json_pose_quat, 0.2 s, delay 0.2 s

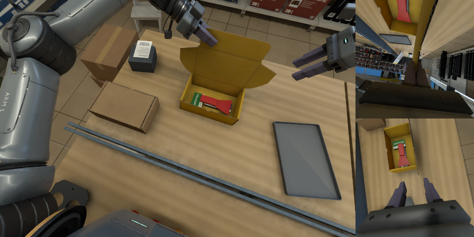R 631 -237 1112, -2 45 -89, 100 0 -2, 46. L 645 51 1123, -1 -86 -50, 100 0 -2, 6. Base. Camera 212 19 1466, 34 12 -93, 34 -94 0
{"right": {"position": [0.631, -0.237, 1.112], "rotation": [0.171, -0.689, -0.687, -0.158], "gripper": 0.046}, "left": {"position": [0.645, 0.051, 1.123], "rotation": [0.347, 0.609, 0.617, -0.358], "gripper": 0.006}, "base": [0.000, 0.000, 0.000]}

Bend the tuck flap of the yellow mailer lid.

{"right": {"position": [0.635, -0.234, 1.111]}, "left": {"position": [0.625, 0.050, 1.119], "rotation": [0.444, 0.662, 0.549, -0.251], "gripper": 0.000}}
